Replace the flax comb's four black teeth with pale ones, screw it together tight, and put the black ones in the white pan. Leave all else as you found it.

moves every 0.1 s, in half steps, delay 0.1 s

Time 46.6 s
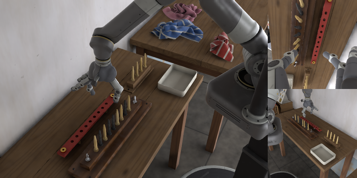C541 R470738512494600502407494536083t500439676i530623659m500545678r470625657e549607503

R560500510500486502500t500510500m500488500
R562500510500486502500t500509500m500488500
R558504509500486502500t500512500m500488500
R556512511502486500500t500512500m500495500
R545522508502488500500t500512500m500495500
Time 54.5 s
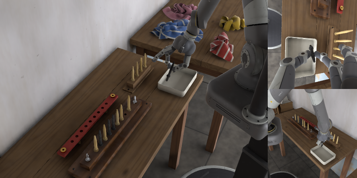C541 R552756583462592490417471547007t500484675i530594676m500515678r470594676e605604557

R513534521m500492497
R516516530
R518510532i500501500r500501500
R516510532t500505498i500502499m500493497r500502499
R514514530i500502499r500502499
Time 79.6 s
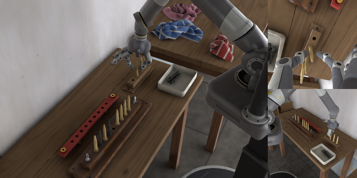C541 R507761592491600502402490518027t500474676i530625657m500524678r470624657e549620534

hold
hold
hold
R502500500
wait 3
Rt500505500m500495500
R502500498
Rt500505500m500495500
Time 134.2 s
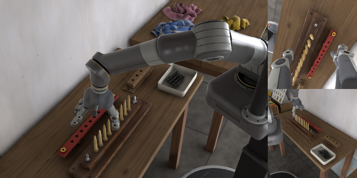C541 R465741475490599502402490517140t500417680i530594679m500580681r470594677e553625441

Ri500498500
R500498502t500502499i500492501m500496500r500495501
R499498506500502500500t500512500i500485501m500488500r500487501
R496500513500504498500t500511499r500488500
R493500521498506498500t500509498i500490499m500490499r500490499
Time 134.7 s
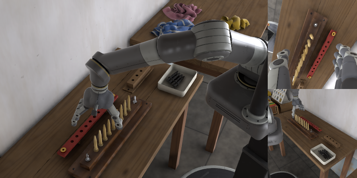C541 R465740476490599502402490518148t500413677i530585679m500584679r470585679e552625441

R489500528498508498500t500507499i500490499m500490499r500490499
R487500536500510498500t500507500i500489500m500489500r500489500
R483500543500512498500t500507500i500488500m500488500r500488500
R482500545500512498500t500507500i500488500m500488500r500488500
R482500547500514498500t500508500i500488500m500488500r500488500
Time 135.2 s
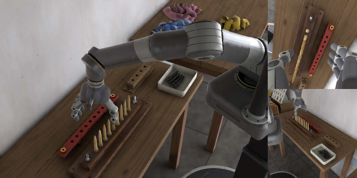C541 R461741484492600502404492526118t500425676i530567678m500567678r470567678e547627446

R482500549500514498500t500508499i500488500m500488500r500488500e475520521
R482500547498514498500t500509499i500488500m500488500r500488500e475520521
R482504547498514498500t500510500i500488500m500488500r500488500
R482508547500512498500t500510500i500488500m500488500r500488500
R484516545500512498500t500511500i500488500m500488500r500488500
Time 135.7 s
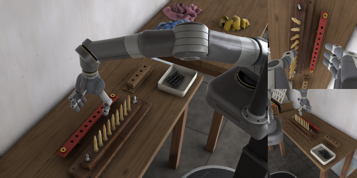C541 R456741497495600502408495539088t500437676i530549678m500548678r470549678e540633453

R485524540500512498500t500511500i500495500m500495500r500495500
R489532536500510500500t500511500i500495500m500495500r500495500
R490538530500508500500t500512500
R492544519500506500500t500512500m500498500
R496548513500504500500t500502500i500498500m500498500r500498500e483536508
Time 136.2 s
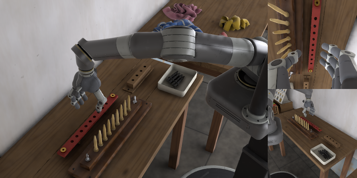C541 R452749507497600502412497548062t500452676i530538678m500537678r470538678e533640460

R497548508t500505499i500496499m500496499r500496499e486534504
R499548504t500501500i500499500m500499500r500499500e488532502
R500546500t500507499i500498500m500498500r500498500
R502544500t500503500i500502500m500502500r500502500
R500536500
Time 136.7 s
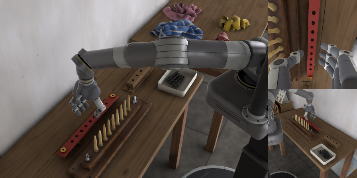C541 R452762509498600502413497550052t500459676i530535678m500535678r470535678e529650461

R500532500m500502500
R502522500
R502512502
R500504502
R500502500
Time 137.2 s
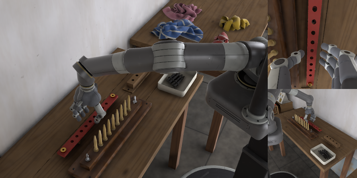C541 R452770509498600502413497550052t500461676i530537678m500536678r470537678e527654462

hold
hold
R500512500
R500526498
R502530498
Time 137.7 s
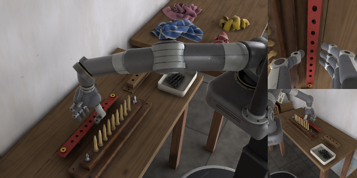C541 R452771509497600502413497550052t500461676i530537678m500536678r470537678e527654462

R500526498
R500516500
hold
hold
R502498500
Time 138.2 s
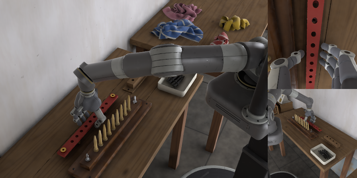C541 R452777509498600502413497550052t500461676i530537678m500536678r470537678e526658463

Rt500504500i500496500m500496500r500496500
Rt500511500i500488500m500488500r500489500
Rt500511500r500489500
Rt500503500i500499500m500499500r500499500
Rt500507498i500499499m500498499r500498499
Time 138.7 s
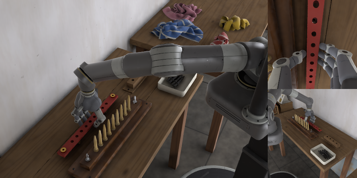C541 R452777509497600502413497550036t500469676i530528678m500528678r470528678e526658463

Rt500513495i500495498m500495498r500495498
Rt500517494i500492498m500491498r500492498
Ri500492498r500492498
Rt500516495i500490498m500489497r500490498
hold
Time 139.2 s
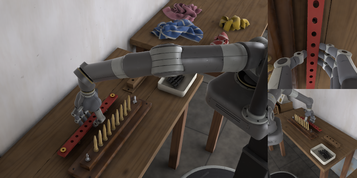C541 R452777509497600502413497550033t500472674i530528677m500528678r470528677e526658463

hold
hold
R500496500
R500486500
R500472500e503488496
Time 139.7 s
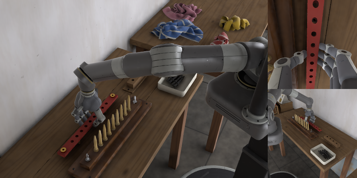C541 R452776509497600502413497550032t500472675i530528678m500527678r470527678e526658463

R500454500e507476493
R502440500e511464492
R502426502e512458496
R502420502e516454496
R504418497e517454494
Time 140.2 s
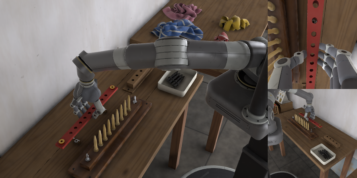C541 R452761509497600502413496550032t500472675i530528678m500527678r470527678e529650461

R511420494e519454491
R524428487e528448484
R540438479e535446475
R554456469e542448466
R564472463e545452460
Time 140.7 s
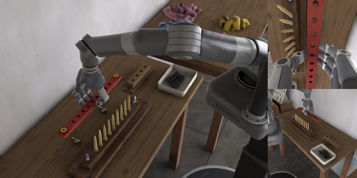C541 R458742505497600502413496550032t500472675i530528678m500527678r470527678e537635457

R567486461e547460460
R567496461e546466464
R564506463e540474467
R552512469e531482474
R532520482e512498484
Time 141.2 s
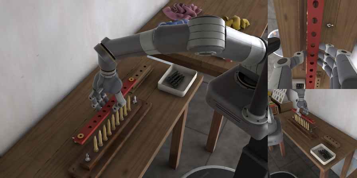C541 R476740495497600502413496550032t500472675i530528678m500527678r470527678e550624446

R511524494e497508494
R502516500e494508501
Re496504501
hold
hold
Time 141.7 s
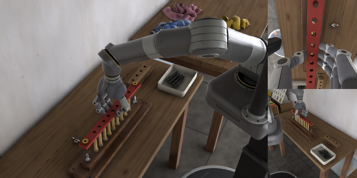C541 R479744493497600502413497550032t500472675i530528678m500527678r470527678e551624444

R500504500498502500500
R500508500
R500512502
R500516500
R500522500
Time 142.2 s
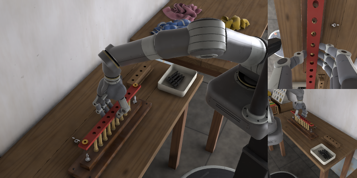C541 R479746493497600501414497550032t500472675i530528678m500527678r470527678e550625444

R500528500500500502500
R500532500
R502534500
R500532500e489522495
R500526502
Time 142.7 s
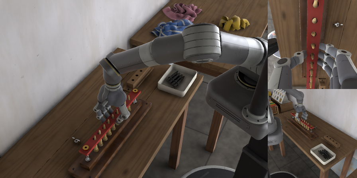C541 R479755493497600501414497550032t500472675i530528678m500527678r470527678e547629444

R502520500
R502516500
R500516500
R500514500
R500514500
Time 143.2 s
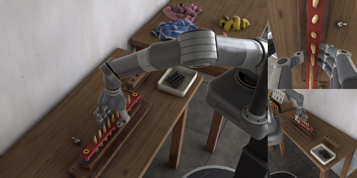C541 R479761493497600501414497550032t500472675i530527678m500527678r470527678e545633444

R502516500
R502518500
R500518502
R500514502
R500512500
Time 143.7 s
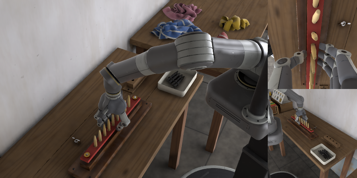C541 R479766493497600501414497550032t500472675i530527678m500527678r470527678e543636444

hold
hold
hold
Rt500513497i500492498m500492498r500492498
Rt500505499i500497499m500497499r500497499
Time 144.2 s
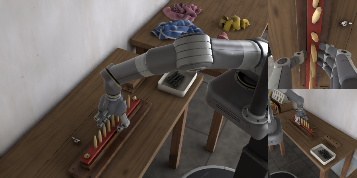C541 R479767493497600501414496550032t500471675i530527678m500527678r470527678e542637444

Rt500499500i500501500m500501500r500501500
Rt500498499i500502500m500502500r500502500
Rt500497499i500503500m500503500r500503500
Rt500497500i500504500m500504500r500504500
Rt500493500i500507500m500506500r500507500
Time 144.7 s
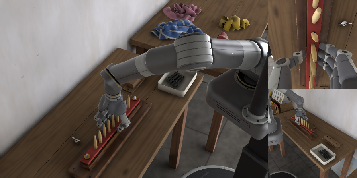C541 R479767493497600501414496550038t500468675i530530678m500530678r470530678e542637444

Rt500494501m500506500
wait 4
Rt500499500
hold
R502498502
R502482502
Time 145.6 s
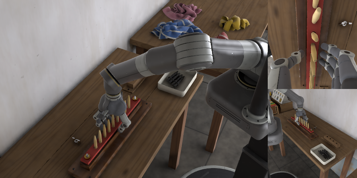C541 R479767493497600501414496550051t500462676i530536678m500537678r470536678e542637445

R500462500e513482494
R500436500e523470493
R500416500
R499404504
R496406515
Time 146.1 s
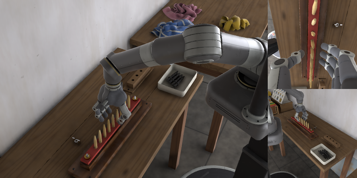C541 R479751493496600501414496550052t500462676i530536678m500537678r470536678e547629444

R485434542e499476524
R475466574500498498500e471500542
R468490593e457512556
R466500597e454518563
R468506595500498500500e454524563
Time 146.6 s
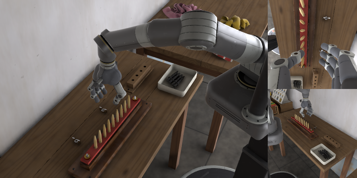C541 R473739510497600501413497550052t500462676i530536678m500537678r470536678e545624453

R470514591
R472536580
R479560567
R487580542
R492590519502498502500e470558514
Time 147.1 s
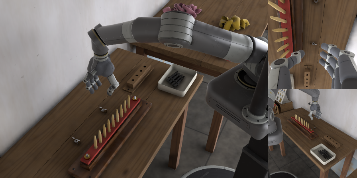C541 R466749532498600501413498549052t500462676i530536678m500537678r470536678e533633470

R499592504e474558503
R502588498e480552503
R500570498500500502500e486540504
R500548498e490528503
R502524500
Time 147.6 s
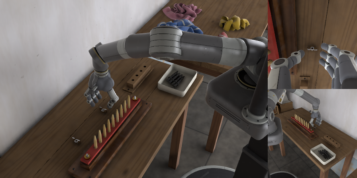C541 R465771533498600501412497548052t500462676i530536678m500537678r470536678e526648474

hold
hold
hold
R498512498500502500500
R496526499
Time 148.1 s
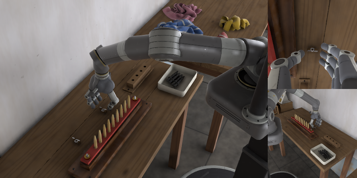C541 R465773533497600501412497548052t500462676i530536678m500537678r470536678e525650474

R498530500500502500500
R500526500
R500514500
hold
R500500502
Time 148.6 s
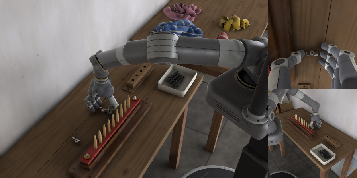C541 R465780533497600501413497549052t500462676i530536678m500537678r470536678e524654475

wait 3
Rt500505500i500495500m500492500r500496500
Rm500490500
Rm500496500r500496500
Rt500504500i500496500m500496500r500496500
Rt500499500i500496500r500496500
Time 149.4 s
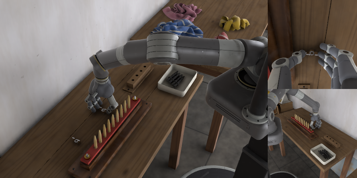C541 R465780533497600501413497549041t500465676i530532678m500529678r470533678e524654475

Rt500499500i500496500m500500501r500496500
Rt500502500i500501500m500499500r500501500
Rt500507499i500499500m500498499r500499500
Rt500511498i500498499m500495498r500498499
Ri500496499m500494498r500496499
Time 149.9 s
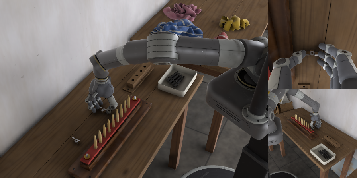C541 R465780533497600501413497549039t500468676i530529678m500530678r470529678e524654475

Rt500508498i500496499m500492498r500496499
Rm500490498
Rt500507498i500498500r500498500
Rm500489498
Ri500499500
hold
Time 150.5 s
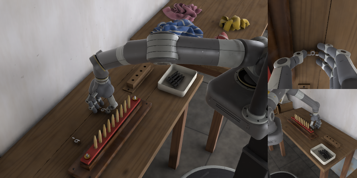C541 R465780533497600501413497549037t500470675i530524677m500531678r470525677e524654475

R500490500
R500474500
R502448500t500506499
R502422500e516456486
R511410505
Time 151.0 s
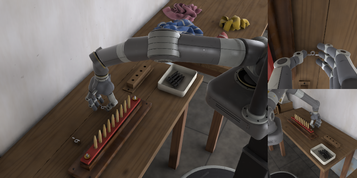C541 R465774534497600501413497550037t500470675i530524677m500531679r470525677e525650474

R528410514m500490498
R550426524t500506498m500492498
R573452535i500501500r500501500e525444503
R589476531500502498500t500505499
R597490518t500504499
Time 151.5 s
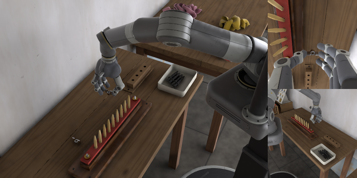C541 R475753538497600501413496549037t500470675i530524677m500531679r470525677e532633473

R598498497t500505499m500490498
R596500477e534456479
R575504470e527470476
R548514478e514488484
R525516489
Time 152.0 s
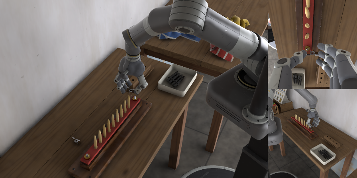C541 R500752537496600501414496550037t500470676i530525677m500530679r470525677e541620470

hold
hold
R500500500
hold
hold
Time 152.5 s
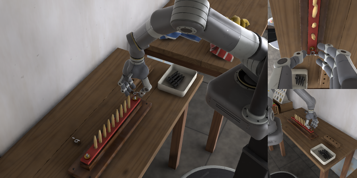C541 R504754535497600501414497550037t500470676i530525677m500530679r470525677e541620469

R500504500498500502500
R502508500497500504500
R502508502497500504500
R502506502
R500506500
